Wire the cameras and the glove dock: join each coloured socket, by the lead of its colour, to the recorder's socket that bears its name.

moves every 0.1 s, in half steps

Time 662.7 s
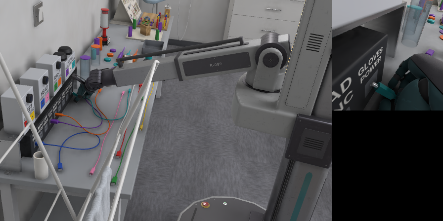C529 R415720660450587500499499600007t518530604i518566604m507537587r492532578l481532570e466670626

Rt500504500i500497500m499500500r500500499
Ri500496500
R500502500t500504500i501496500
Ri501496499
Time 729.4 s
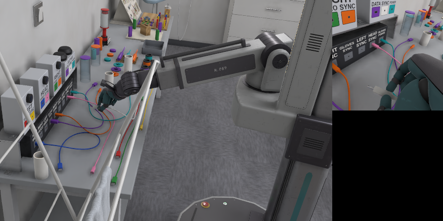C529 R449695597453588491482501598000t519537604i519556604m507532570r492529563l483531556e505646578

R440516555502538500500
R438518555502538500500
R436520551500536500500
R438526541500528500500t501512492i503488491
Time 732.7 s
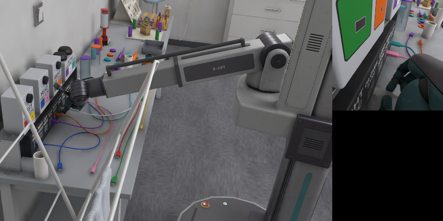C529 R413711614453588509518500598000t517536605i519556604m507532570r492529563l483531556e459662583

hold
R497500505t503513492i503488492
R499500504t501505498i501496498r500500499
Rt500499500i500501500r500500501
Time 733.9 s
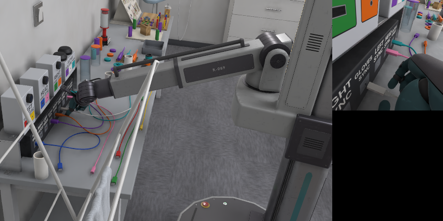C529 R416712614451587504507500600006t517529604i518566605m507534578r492529571l483531564e466662584

Rm500503508r499502507l499501507
Rt500501500m500502507r500501503l500501506
R498500502r500501503
hold
Rl500501502
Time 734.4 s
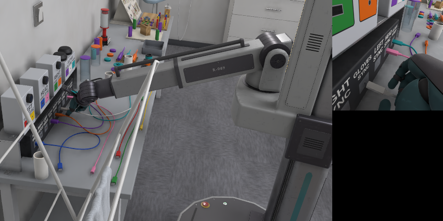C529 R416712614450587503507500600006t517530604i518566605m507536586r491532578l482532570e467662585

Rt500503500i500497500
R499502506t500505500i501495499
R499502506502500500500
R499500504i501495499
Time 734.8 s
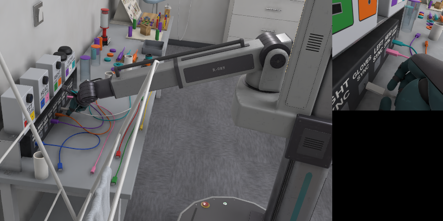C529 R416712614450587504507499600000t517534604i519561604m507536586r491532579l482532570e467663585

Rt500502500i500496499
Ri500496499
Rt500502500i500496499
Rt500503500i501496499
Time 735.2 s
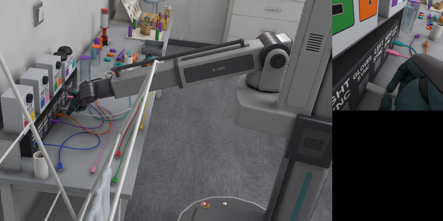C529 R416712614450587504507499600000t517536604i519557603m507536586r491532579l482532570e466663585

R498500502t500504500i501496499
R496498503t500501499i500500501
R492496503t501504496i501496497m500500499r500499498l501500499
R490498502t502509494i502491494m500498496r500499496l501499496
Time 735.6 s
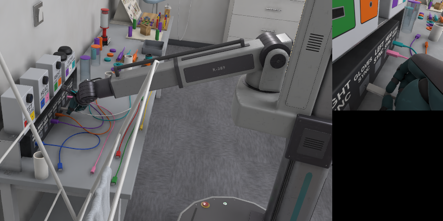C529 R416712614450587504507499600000t516538604i520556604m507536586r491531578l482532570e466662585

R488500502
R486502502t503510495i502490494m500498496r500499496l501499496
R484502503t503510495i502489493m500498496r500499496l501499496
R484502501m500498496r500499496
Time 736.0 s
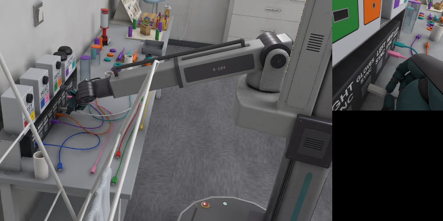C529 R415711615450587504507499600000t514539603i520556604m507533581r492530573l483531564e465663585

R484502501t505511494i502488492m500499496r500499496l501500496
Ri502487491m500499496r500499496l501500496
R486502500t506512493m500499496r500499496
Rm500499496r500499496l501500497
Rm500500496r500499496
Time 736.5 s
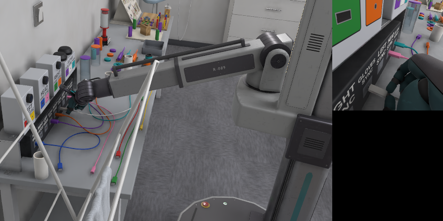C529 R415711615450587504507499600000t513539603i519556604m507532575r492529568l484531559e464663585

R486502500
R482502501m500500497r500500496l500500499
R480504499
R484504501t506513492i503487490m500501497
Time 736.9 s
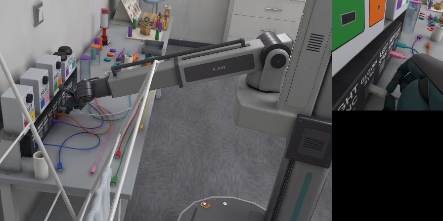C529 R414711615450587504507499600000t513539603i519556603m507532571r492528565l483531557e463663585

hold
hold
R492504499t506511494i503488492m500500501r500501499l500500501
R498502500t505503498i501496497m500501507r500501504l500500502
R500502500t504494502i499506501m499502512r500501506l500500508
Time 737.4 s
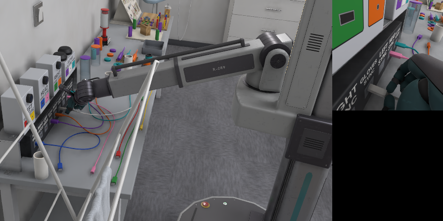C529 R414711615450587504507499600000t514539603i519556603m507533574r492529567l483531558e464663585

R500502500t503491502i499510502m499503513r499502512l499501512
Rt503489502i498511502r499502509
R500502502i499506501m500501505r499502506l500502506
Rt501498499m500501503
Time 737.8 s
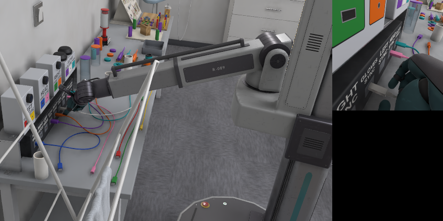C529 R414712614450587504507499600007t517529605i518566605m506536585r491531577l482532569e464663585

Rl500501502
hold
hold
R512482500i500499500
R524466500
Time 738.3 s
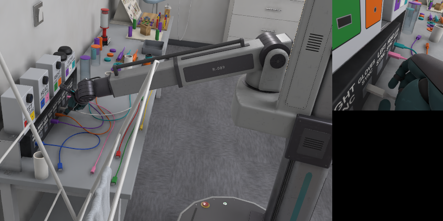C529 R415710614450587504507499600007t518529604i518566605m506536586r491532578l481532570e465661585

R536454498500498500500
R542454497500494500500
R548462498498482500500
R553476499498470500500
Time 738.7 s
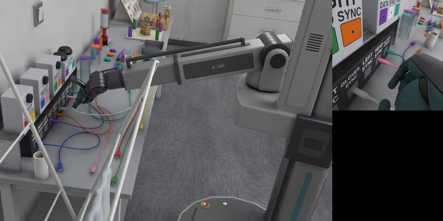C529 R424701613450587501501500600007t518529604i518566605m506536586r491532578l481532570e476653586

R555488499500464500500
R553494499500464500500
R551496500500464500500
R551496500500462500500
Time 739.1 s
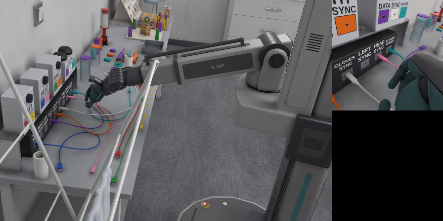C529 R435699612452587488474499597007t518529604i518566605m506536586r491532578l481532570e494651592

R551496500500462500500
R551496500498462498500
R549496500498462498500
R549496500500462500500
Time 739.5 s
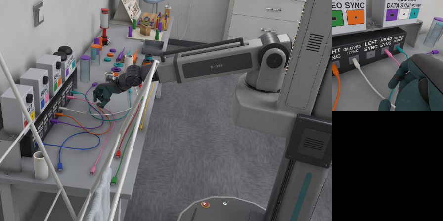C529 R447698611458587473445500584007t518529604i518566605m506536586r491532578l481532570e508649599

R551496500500464500500
R549496500500464500500
R547496500500462498500
R545498501500462498500
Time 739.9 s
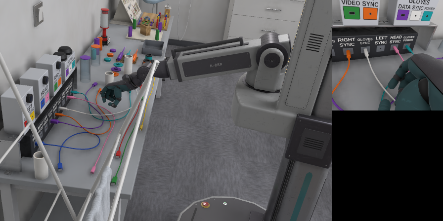C529 R458697610467587463425500566007t518529604i518566605m506536586r491532578l481532570e520648607

R537500502500462500500
R529504503498462500500
R527504506498460500500
R531502505500460500500
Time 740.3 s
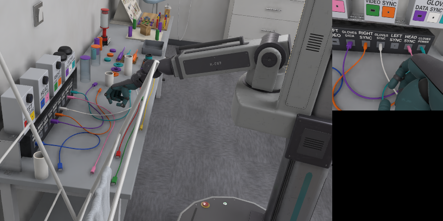C529 R466698610478587455410500543007t518529604i518566605m506536586r491532578l481532570e525648615

R535500504500462498500
R537500502500462498500
R541498503500462500500
R543498501498462500500
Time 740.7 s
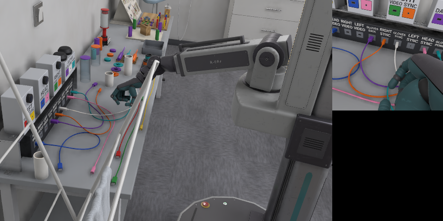C529 R473698611490587451402500520007t518529604i518566605m506536586r491532578l481532570e528648623

R545496501498462498500
R549500500500462498500
R557512501500462498500
R563526502500466498500
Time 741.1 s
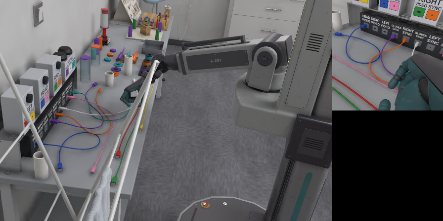C529 R487699610505587450401499489007t518529604i518566605m506536586r491532578l481532570e531648629

R556546509500476498500
R543562515500488498500
R523562518
R509550519
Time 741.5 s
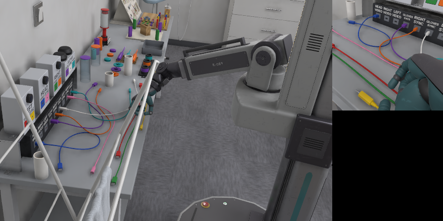C529 R495711613509586450402500482007t518529604i518566605m506536586r491532578l481532570e536657634

R500530512
hold
hold
hold
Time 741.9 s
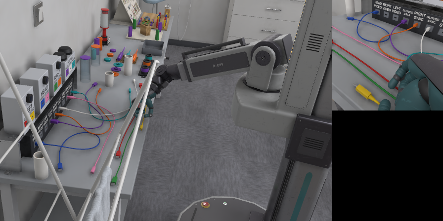C529 R495713614509586451402500482007t518529604i518566605m506536586r491532578l481532570e536660635

R502504486500498500500
R505510469500496500500
R507514458502496500500
R508514460
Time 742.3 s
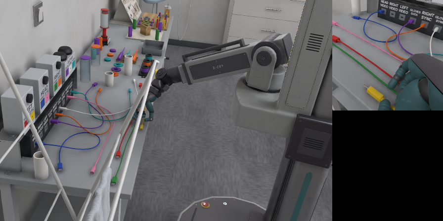C529 R496715608510587451402500480007t518529604i518566605m506536586r491532578l481532570e536661630

R505516471500498500500
R502520486
R499520494
R497518496
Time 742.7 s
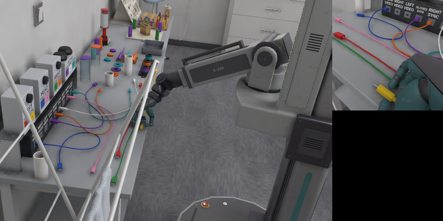C529 R497719604511587452402500479007t518529604i518566605m506536586r491532578l481532570e537664627

R498512498
hold
Ri500501501
hold
Rt500501501i500499501
Rt499505500i500496500
hold
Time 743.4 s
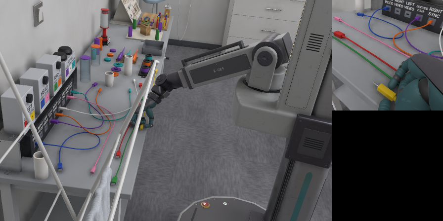C529 R496720604510587452402500479005t518530604i518564605m506536586r491532578l481532570e537665627

Rt500504500i501496500
Ri501496499
Rt500502500i501495499
Rt500499500i500499500
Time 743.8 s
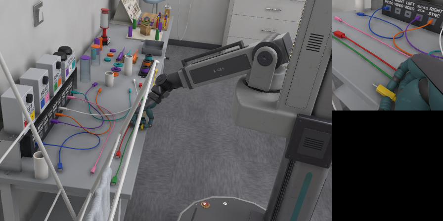C529 R497720604510587452402500479000t518534604i519560604m506536586r491532578l481532570e537665627

Rt500505497i501493496m500499499r500499498l501500499
Rt501512494i502488492m500498496r500499496l502499496
Rt501517491i503484489
Rt502516492i503485490m500498496r500499496l502499496
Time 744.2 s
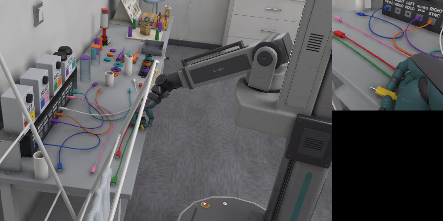C529 R496720603510587452402500479000t517536603i521557603m506535583r491531576l483532567e537665627

Rm500498496r500499496l501499496
Rt503516491i503485490m500499496r500499496
Rm500499496r500499496l501499496
Rt503516490m500499496r500499496l501500496
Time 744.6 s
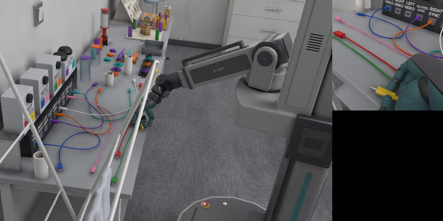C529 R497720603511587452402500479000t517537604i519557603m506533579r491530572l483530562e537665627

R498502500m500499496r500499496
R498494500m500499496r500499496l500500498
R498484500m501499496r500500496l500500498
R498478502t502514491i503486490m500500496r500500496
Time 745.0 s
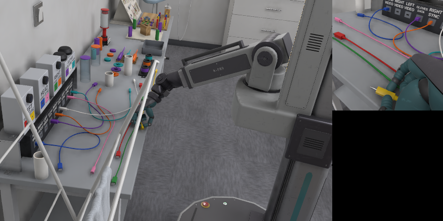C529 R496719603511587452402500479000t517537604i519557603m507532575r491529568l484530559e537664627

R500478502t501510495i502490494r500500496l500501498
R500486502t501507496i501492496m500500497r500500496
Ri501492495m500501498
hold
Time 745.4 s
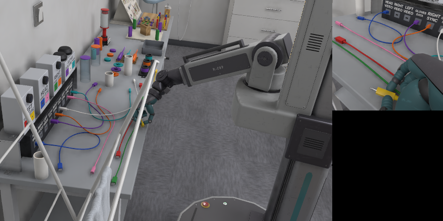C529 R497715604511587452402500479000t516537604i519557604m507532570r492529565l483531556e537661626

R498500500l501500501
hold
hold
hold
R493486505
